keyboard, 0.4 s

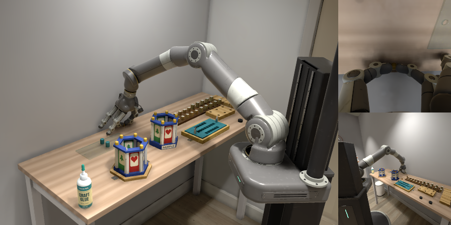R -198 779 1589, -19 98 10, -70 -6 -72, 7, tips 0 -18 158, 30 115 165, 0 13 160, -30 118 163. Base. Camera 788, 2 40 91, 100 -4 0

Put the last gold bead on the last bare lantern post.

> r13 s4 x7 index 0 2 -2 ring 0 2 -1
